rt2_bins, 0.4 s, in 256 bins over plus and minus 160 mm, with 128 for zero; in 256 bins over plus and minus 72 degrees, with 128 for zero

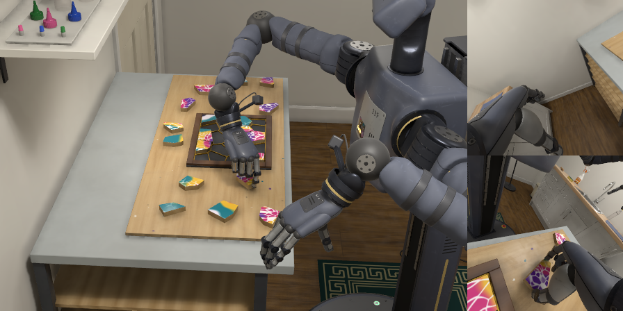R 394 -150 876, 0 0 -100, -33 94 0, 42, tips 15 7 124, 15 84 125, 6 44 72, -10 40 63, -21 39 57. L 422 384 1079, 0 0 -100, -100 0 0, 96, tips 15 12 123, 21 -106 124, 4 -106 125, -13 -107 122, -28 -104 102. Base. Camera 726 1244 1867, -17 -82 -54, -98 20 1

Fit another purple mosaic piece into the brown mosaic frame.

0 131 110 146 128 128 96 181 128 128 128 128 128 128 128 128 124 128 128 124 128 129 126 128 128 128 128 128 128 0 128 128 128 128 128 128 128 128 128 128 128 128 128 128 128 128 128 128
